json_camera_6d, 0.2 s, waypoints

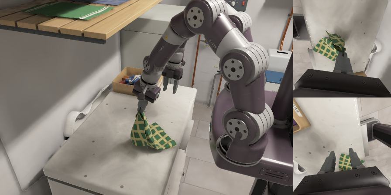R 122 -42 1272, -11 90 42, 89 28 -37, 44. L -21 44 1000, -21 73 65, -86 -45 23, 2. Base. Camera 812, 2 -84 -54
{"right": {"position": [0.122, -0.042, 1.272], "rotation": [0.451, -0.335, 0.827, 0.886, 0.278, -0.371], "gripper": 0.044}, "left": {"position": [-0.021, 0.044, 1.000], "rotation": [-0.464, 0.505, -0.728, -0.860, -0.455, 0.233], "gripper": 0.002}, "base": [0.000, 0.000, 0.000]}

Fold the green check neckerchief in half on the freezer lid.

{"right": {"position": [0.122, -0.038, 1.269], "rotation": [0.460, -0.340, 0.821, 0.882, 0.281, -0.378], "gripper": 0.044}, "left": {"position": [-0.027, 0.053, 0.999], "rotation": [-0.471, 0.502, -0.725, -0.858, -0.451, 0.245], "gripper": 0.000}, "base": [0.000, 0.000, 0.000]}
